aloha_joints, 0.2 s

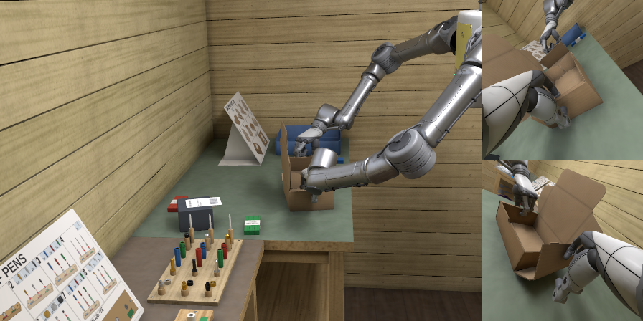R joints 49 63 -91 93 45 5 26, 632 -253 84, 16 26 -95, 62 73 30, 29, tips 15 19 122, 17 82 124, 7 47 80, -11 43 72. L joints 36 35 -59 72 -82 30 115, 595 39 44, 15 -20 -97, -29 93 -24, 0, tips 19 -42 119, 19 -64 122, 7 -49 67, -11 -47 60. Torso joints 913. Base. Camera 500 1900 720, 17 -95 -27, -99 -16 -5
[0.635, 0.608, -1.033, 1.257, -1.423, 0.525, 2.004, 0.00, 0.019, -0.042, 0.119, 0.019, -0.064, 0.122, 0.007, -0.049, 0.067, -0.011, -0.047, 0.060, 0.855, 1.091, -1.587, 1.627, 0.778, 0.095, 0.457, 0.28, 0.015, 0.019, 0.122, 0.017, 0.082, 0.124, 0.007, 0.047, 0.080, -0.011, 0.043, 0.072, 0.913, 0.000, 0.000, 0.000]

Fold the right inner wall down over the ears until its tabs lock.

[0.624, 0.596, -1.029, 1.236, -1.411, 0.528, 1.976, 0.00, 0.019, -0.058, 0.113, 0.023, -0.046, 0.112, 0.007, -0.049, 0.067, -0.011, -0.047, 0.060, 0.978, 1.051, -1.797, 1.535, 0.765, 0.317, 0.489, 0.28, 0.015, 0.020, 0.122, 0.017, 0.082, 0.124, 0.007, 0.048, 0.080, -0.011, 0.043, 0.072, 0.913, 0.000, 0.000, 0.000]
